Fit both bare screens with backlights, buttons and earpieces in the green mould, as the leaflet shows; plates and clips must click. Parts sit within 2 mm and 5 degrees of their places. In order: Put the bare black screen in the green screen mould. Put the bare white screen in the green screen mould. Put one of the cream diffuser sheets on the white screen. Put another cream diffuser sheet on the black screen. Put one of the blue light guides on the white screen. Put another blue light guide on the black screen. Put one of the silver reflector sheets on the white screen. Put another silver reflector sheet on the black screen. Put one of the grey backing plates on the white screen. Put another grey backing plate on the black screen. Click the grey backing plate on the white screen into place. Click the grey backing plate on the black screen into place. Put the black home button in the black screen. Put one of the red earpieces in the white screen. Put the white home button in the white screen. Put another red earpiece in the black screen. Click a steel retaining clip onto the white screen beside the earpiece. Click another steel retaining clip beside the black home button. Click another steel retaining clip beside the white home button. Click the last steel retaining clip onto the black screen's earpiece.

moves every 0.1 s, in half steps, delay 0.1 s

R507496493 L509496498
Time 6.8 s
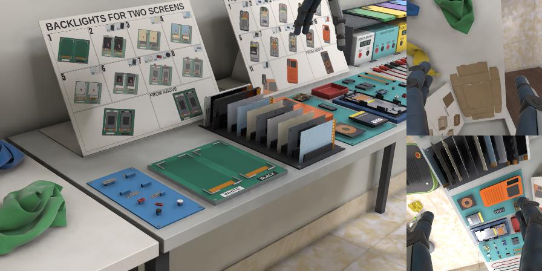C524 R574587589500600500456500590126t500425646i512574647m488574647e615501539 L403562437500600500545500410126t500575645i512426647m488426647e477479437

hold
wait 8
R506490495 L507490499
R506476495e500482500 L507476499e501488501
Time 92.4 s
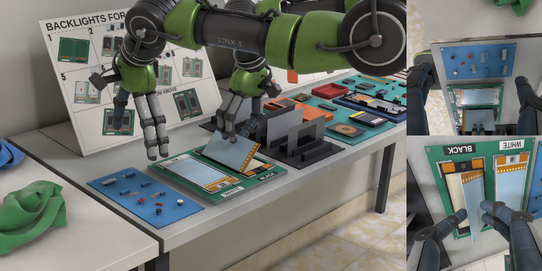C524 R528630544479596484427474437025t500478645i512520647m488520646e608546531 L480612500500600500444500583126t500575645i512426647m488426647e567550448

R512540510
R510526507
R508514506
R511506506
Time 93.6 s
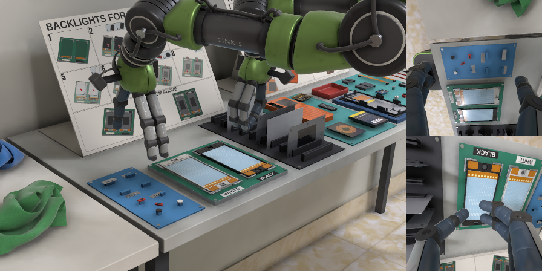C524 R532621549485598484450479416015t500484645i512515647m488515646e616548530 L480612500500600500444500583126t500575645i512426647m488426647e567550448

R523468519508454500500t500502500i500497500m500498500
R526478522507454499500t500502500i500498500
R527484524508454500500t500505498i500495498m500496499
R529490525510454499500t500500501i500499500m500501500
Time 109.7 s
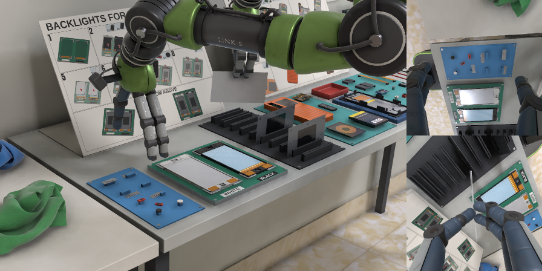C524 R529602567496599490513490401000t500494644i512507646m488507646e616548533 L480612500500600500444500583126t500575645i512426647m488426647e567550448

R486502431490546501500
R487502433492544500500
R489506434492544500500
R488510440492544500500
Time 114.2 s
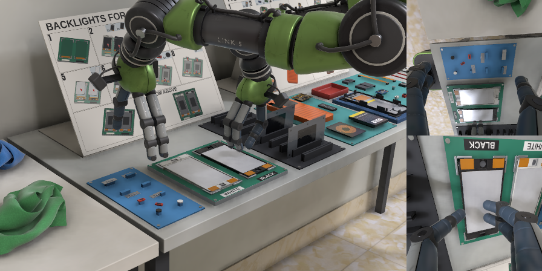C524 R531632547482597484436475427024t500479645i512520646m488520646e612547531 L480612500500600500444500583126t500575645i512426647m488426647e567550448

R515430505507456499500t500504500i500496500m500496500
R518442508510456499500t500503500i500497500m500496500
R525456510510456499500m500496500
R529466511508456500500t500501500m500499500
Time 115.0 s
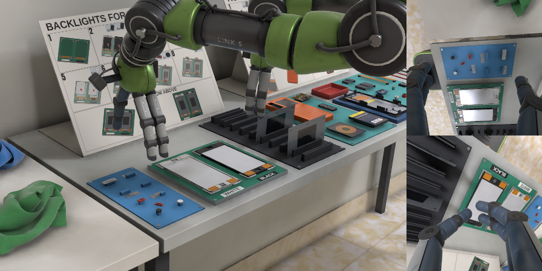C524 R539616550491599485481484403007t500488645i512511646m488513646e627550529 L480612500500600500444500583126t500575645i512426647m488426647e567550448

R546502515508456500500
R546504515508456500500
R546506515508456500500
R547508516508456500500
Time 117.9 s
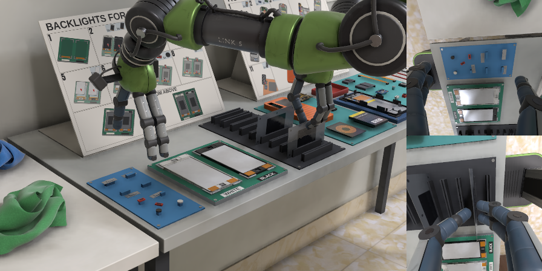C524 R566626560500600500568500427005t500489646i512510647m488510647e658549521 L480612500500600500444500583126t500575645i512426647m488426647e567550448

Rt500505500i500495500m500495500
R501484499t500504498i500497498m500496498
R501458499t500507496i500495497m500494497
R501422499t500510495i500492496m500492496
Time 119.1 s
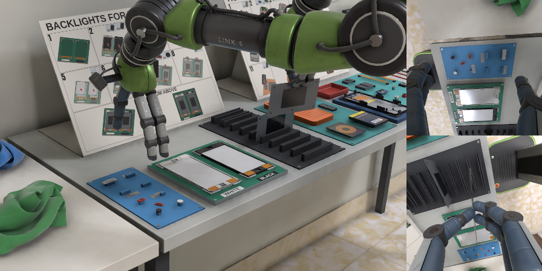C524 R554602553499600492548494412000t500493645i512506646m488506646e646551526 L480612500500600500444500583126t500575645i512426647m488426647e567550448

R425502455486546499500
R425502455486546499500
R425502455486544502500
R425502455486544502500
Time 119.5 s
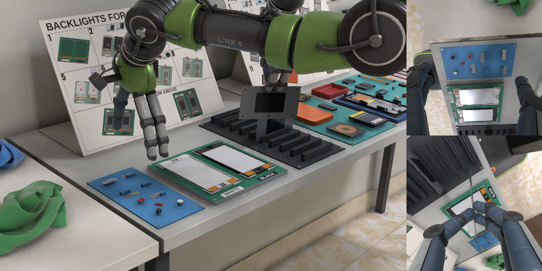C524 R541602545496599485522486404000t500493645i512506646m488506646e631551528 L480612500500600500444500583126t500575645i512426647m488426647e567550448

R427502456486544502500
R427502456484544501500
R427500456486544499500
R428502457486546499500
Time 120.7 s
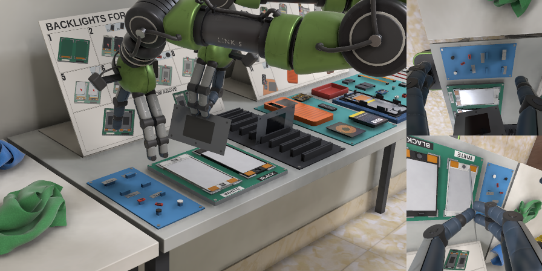C524 R508611526476593472449463422000t500493645i512506646m488506646e597541528 L480612500500600500444500583126t500575645i512426647m488426647e567550448

R492560494489538502500
R497546497493528501500
R503528500494516500500
R503510500
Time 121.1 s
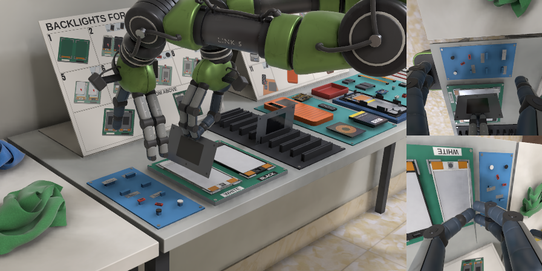C524 R506621525470591471434458437000t500493645i512506646m488506646e594540528 L480612500500600500444500583126t500575645i512426647m488426647e567550448

hold
hold
R504500499504500504500
R506502497505500506500
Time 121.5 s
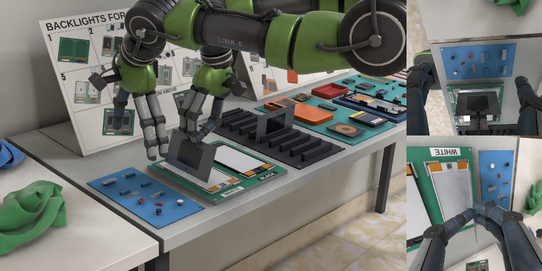C524 R505622525469591471434458438000t500493645i512506646m488506646e594540528 L480612500500600500444500583126t500575645i512426647m488426647e567550448

R507508496505498506500
R506510497
R504510499
R503506497
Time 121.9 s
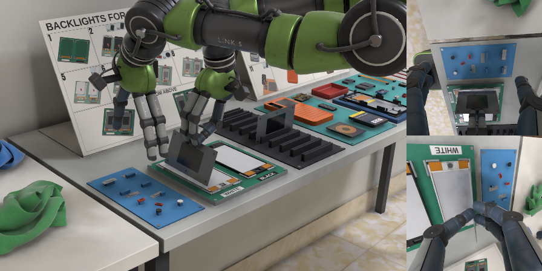C524 R506624524467591473435458437000t500493645i512506646m488506646e596541528 L480612500500600500444500583126t500575645i512426647m488426647e567550448

hold
R502500496
R500500497499500499500
R499500499497500497500t500507497i500494497m500494497
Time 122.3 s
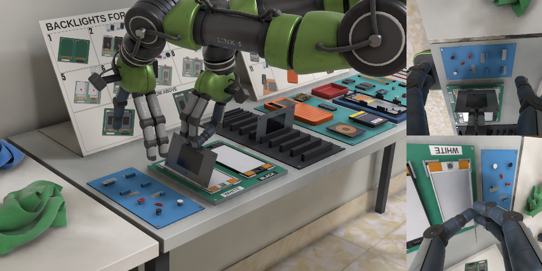C524 R506624524467591473435458437000t500493645i512506646m488506646e595541527 L480612500500600500444500583126t500575645i512426647m488426647e567550448

R501500499499500499500t500502499i500498499m500498499
R506500500501500501500t500499500i500501500m500501500
R513502505t500498500i500502500m500502500
R519506512t500497500i500503500m500503500
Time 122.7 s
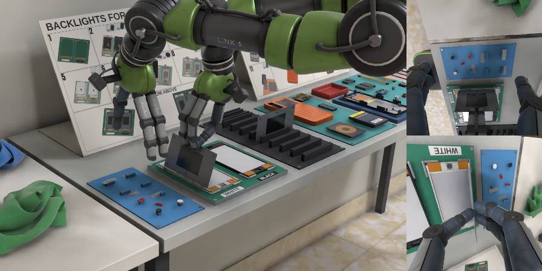C524 R506624524468591473435458437000t500491645i512508646m488508647e595541527 L480612500500600500444500583126t500575645i512426647m488426647e567550448

R525514518t500496500i500504500m500504500
R525522521t500488500i500512500m500512500
R523530519t500488500i500512500m500512500
R521536516
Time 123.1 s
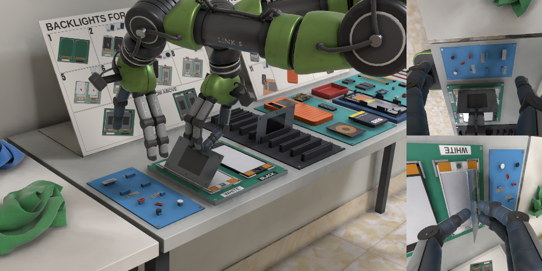C524 R510628527467591473435458437019t500481645i512517646m488517646e598542528 L480612500500600500444500583126t500575645i512426647m488426647e567550448

R514538512m500505500
R510538507
R508528506
R511516506
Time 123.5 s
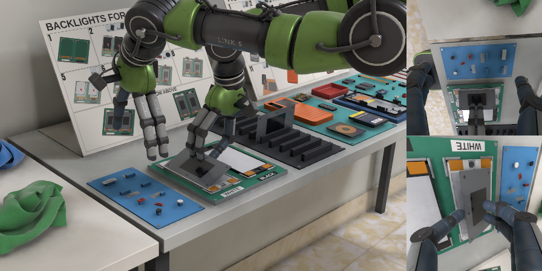C524 R511634529467591473435458437027t500477645i512522646m488522647e597541529 L480612500500600500444500583126t500575645i512426647m488426647e567550448

R512506508
R512498508
R510476507504488499500
R507450505508476500500t500503500i500496500m500496500
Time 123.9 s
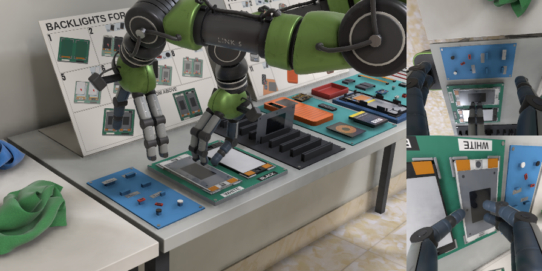C524 R513634530468591473436458436028t500477645i512522646m488522647e599542529 L480612500500600500444500583126t500575645i512426647m488426647e567550448

R505428506513464499500t500509500m500495500
R508420506513458499500t500504500i500496500m500495500
R514426512514456498500t500504500i500495500m500495500
R519436521514456498500t500503500m500495500
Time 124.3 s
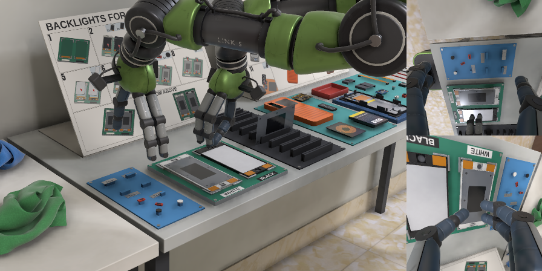C524 R514622531475593473452464420017t500483645i512517646m488516647e604544529 L480612500500600500444500583126t500575645i512426647m488426647e567550448

R526452528514456498500i500496500
R530462535513456499500t500502499i500498499m500498499
R538478544514456498500t500501500i500498500m500499500
R542488551516456499500t500503499i500498499m500497499
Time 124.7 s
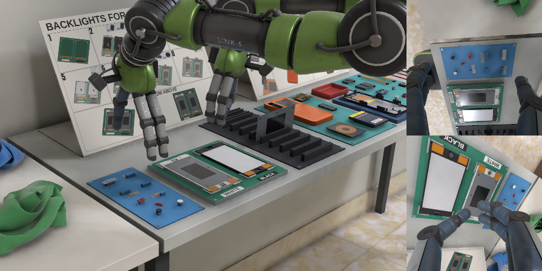C524 R519615537482595475475471408010t500486645i512513646m488513646e610546529 L480612500500600500444500583126t500575645i512426647m488426647e567550448

R546498556516456499500t500506498i500495498m500495498
R549504559514454501500t500498501i500501501m500501501
R550506560513454499500t500501500i500499500m500499500
R553508560514456498500t500496501i500503501m500503501
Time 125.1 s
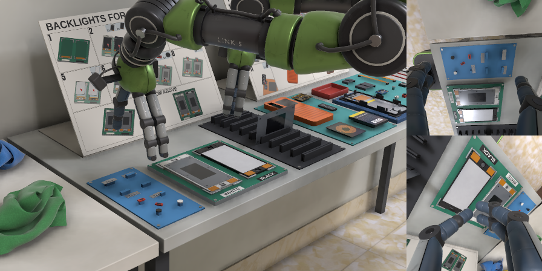C524 R527616547489597479500479402007t500488644i512512646m488511646e618549530 L480612500500600500444500583126t500575645i512426647m488426647e567550448

R551508562516456499500t500499501i500501501m500501501
R551510562516456499500
R551510562516456499500
R551508559514456498500
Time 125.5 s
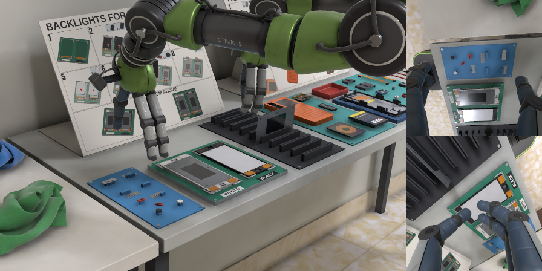C524 R535617557495599485526487404009t500487645i512513647m488512647e626550530 L480612500500600500444500583126t500575645i512426647m488426647e567550448

R551508559516456499500
R551508559514456501500
R553510560514456501500
R550510560514456498500
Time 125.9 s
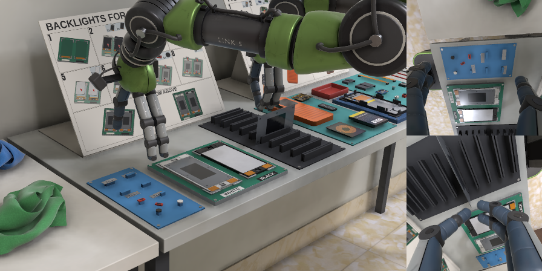C524 R544619568499600493550494413009t500487645i512513647m488512647e634551529 L480612500500600500444500583126t500575645i512426647m488426647e567550448

R546508556513460499500
R541506547513466499500
R527504529508478500500
R515502513
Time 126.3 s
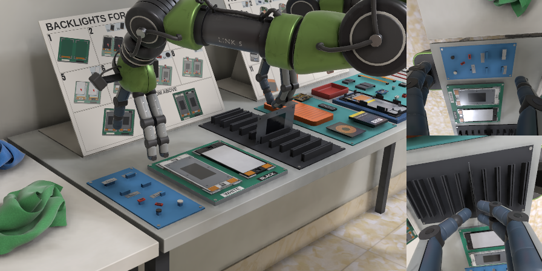C524 R551620577500600499567499425009t500487645i512513647m488512647e639551527 L480612500500600500444500583126t500575645i512426647m488426647e567550448

hold
hold
hold
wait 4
R502512496500498500500
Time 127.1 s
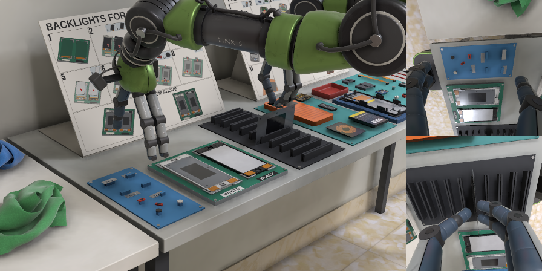C524 R551620577500600500568500426009t500487645i512513647m488512647e640551527 L480612500500600500444500583126t500575645i512426647m488426647e567550448

R502524493
R502532493
R503528494
R501518499
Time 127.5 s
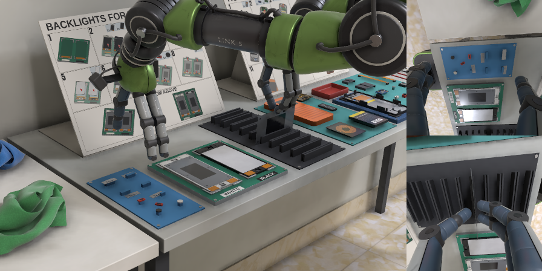C524 R551625576500600500568500427009t500487645i512513647m488512647e639551527 L480612500500600500444500583126t500575645i512426647m488426647e567550448

hold
hold
Rt500504500i500495500m500495500
Rt500505500i500494500m500494500
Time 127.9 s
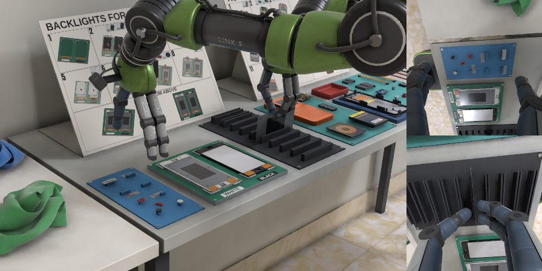C524 R551626576500600500568500427007t500488645i512512647m488511647e639551527 L480612500500600500444500583126t500575645i512426647m488426647e567550448

Rt500505500i500494500m500494500
Rt500505500i500494499m500495499
R501494499t500503498i500497498m500496498
R501472499t500507496i500495497m500494497
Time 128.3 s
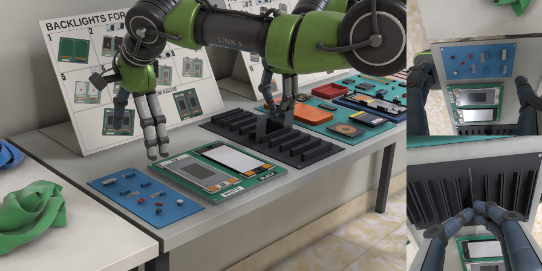C524 R551626576500600500568500427000t500492646i512507647m488507647e639551527 L480612500500600500444500583126t500575645i512426647m488426647e567550448

R501442499t500510494i500492496m500491496
R501408499i500493497m500492496
R502388496499502501500t500509496
R491394484497514500500
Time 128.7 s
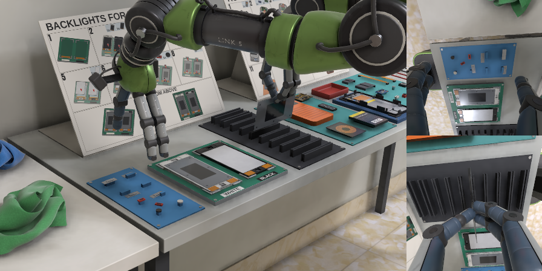C524 R551613576500600500568500427000t500493644i512506646m488506646e641551526 L480612500500600500444500583126t500575645i512426647m488426647e567550448

R481414471494528500500
R469448461493538501500
R465474456492544500500
R464492455492544500500
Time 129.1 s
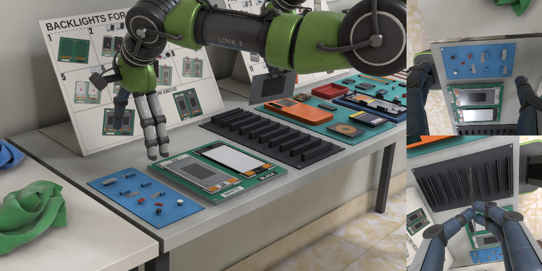C524 R547602571499600497553498415000t500493644i512506646m488506646e638551528 L480612500500600500444500583126t500575645i512426647m488426647e567550448

R465498453492546500500
R465500453492546500500
R467500452492546500500
R465500453490544501500
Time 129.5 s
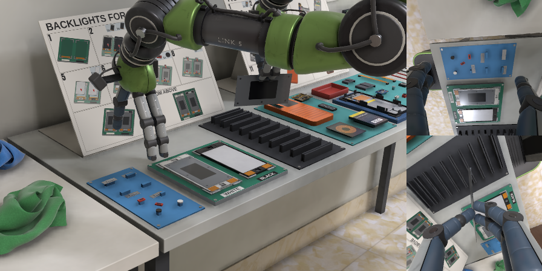C524 R540602563498600492528493404000t500493644i512506646m488506646e630551529 L480612500500600500444500583126t500575645i512426647m488426647e567550448

R465500453490544501500
R465502453490544501500
R465502453492546500500
R466502455492546500500
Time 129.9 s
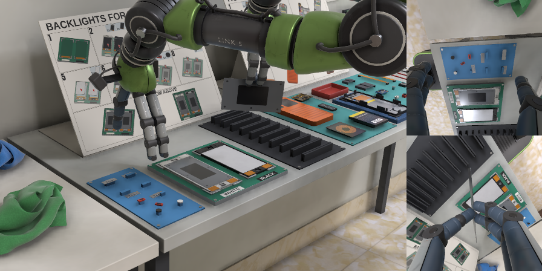C524 R534602555494599488503488401000t500493644i512506646m488506646e623550530 L480612500500600500444500583126t500575645i512426647m488426647e567550448

R469504455492546500500
R469508458492544500500
R471514459492544500500
R475520464490544501500
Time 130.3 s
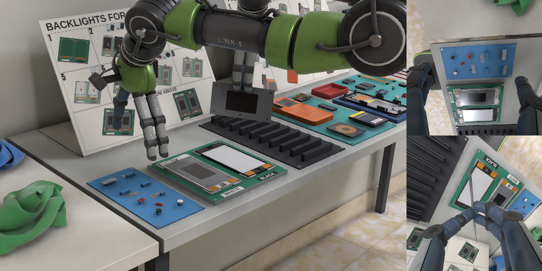C524 R528604547491598485476484404000t500493644i512506646m488506646e615548530 L480612500500600500444500583126t500575645i512426647m488426647e567550448

R476524465490546501500
R480532469490546501500
R481538474492546500500
R488548478492544500500
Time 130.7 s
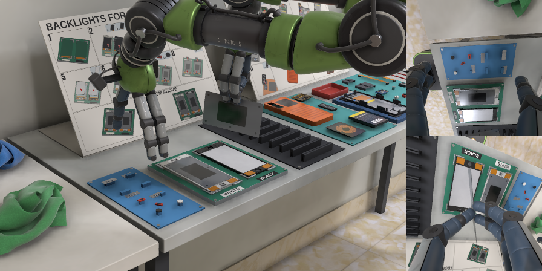C524 R524609542486598483451478415000t500493644i512506646m488506646e609546530 L480612500500600500444500583126t500575645i512426647m488426647e567550448

R489554483492544500500
R495556488490540501500
R496552493493534501500
R502536496496522501500
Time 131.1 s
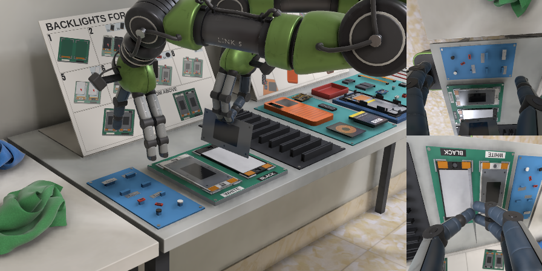C524 R522619539482597482433475431000t500493644i512506646m488506646e605545530 L480612500500600500444500583126t500575645i512426647m488426647e567550448

hold
hold
hold
hold
hold
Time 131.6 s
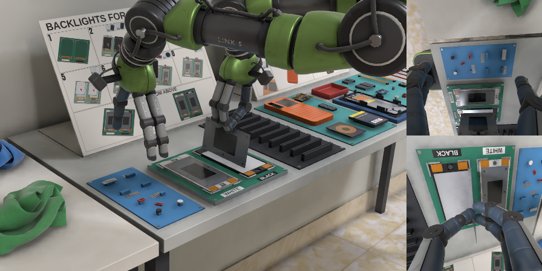C524 R522621539481597483429474434000t500493644i512506646m488506646e604545530 L480612500500600500444500583126t500575645i512426647m488426647e567550448

R501498501
hold
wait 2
R503502500501498501500
R503506500504498504500
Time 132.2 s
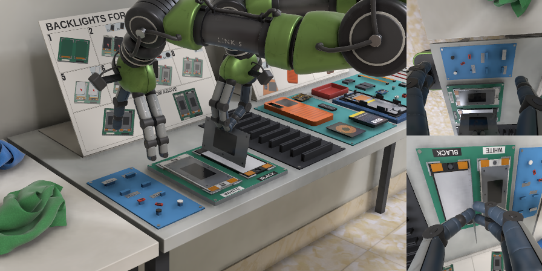C524 R522621539481597483430474434000t500493644i512506646m488506646e604545530 L480612500500600500444500583126t500575645i512426647m488426647e567550448

R503510500
R503512500
R501510499
R503506497
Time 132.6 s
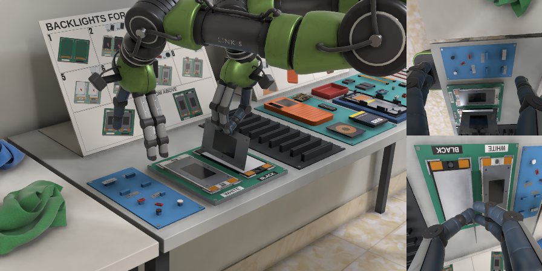C524 R522623539479597484431474433000t500493644i512506646m488506646e605545530 L480612500500600500444500583126t500575645i512426647m488426647e567550448

R503502494
hold
R502500496499498499500
R500500500497498497500t500506498i500494498m500494498
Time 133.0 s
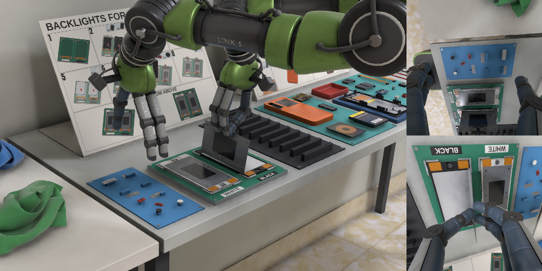C524 R522624539480597484431474433000t500493644i512506646m488506646e605545530 L480612500500600500444500583126t500575645i512426647m488426647e567550448

R500498500t500502499i500498499m500498499
R504498502501500501500t500499500i500501500m500501500
R513498505t500498500i500502500m500502500
R521504514t500497500i500503500m500503500
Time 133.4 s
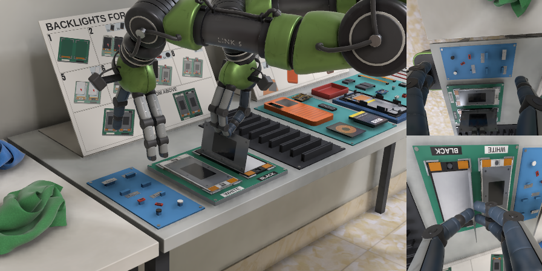C524 R522624539480597484431474432000t500491645i512508646m488507647e605545530 L480612500500600500444500583126t500575645i512426647m488426647e567550448

R527514521t500496500i500504500m500504500
R534528528t500488500i500512500m500513500
R534540528i500512500m500513500
R530548527t500491500
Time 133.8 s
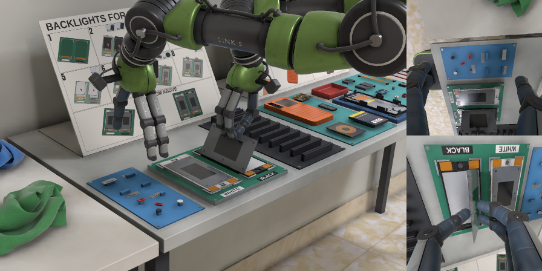C524 R527628543480597484431474432019t500481645i512517646m488517647e609546531 L480612500500600500444500583126t500575645i512426647m488426647e567550448

R522548518
R515544511t500498501
R511530506
R508516506
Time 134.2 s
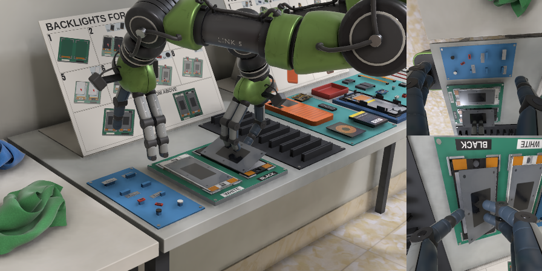C524 R529635546480597484431474432028t500477646i512521646m488522647e609546531 L480612500500600500444500583126t500575645i512426647m488426647e567550448

R510506507
R510502507500498500500
R510488507503486500500
R508474506506470500500t500496500i500504500m500504500
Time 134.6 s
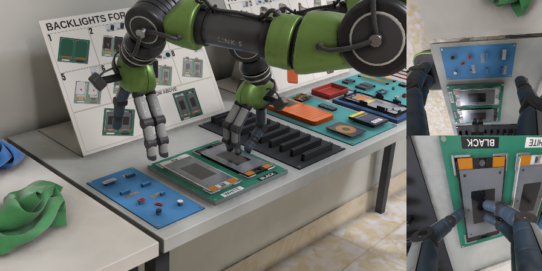C524 R531636547480597484432474431028t500477646i512522646m488522647e610546532 L480612500500600500444500583126t500575645i512426647m488426647e567550448

R506466503508458500500t500488500i500513500m500512500
R503468500510454499500t500485500i500516500m500515500
R500474497510452499500
R499480496510452499500
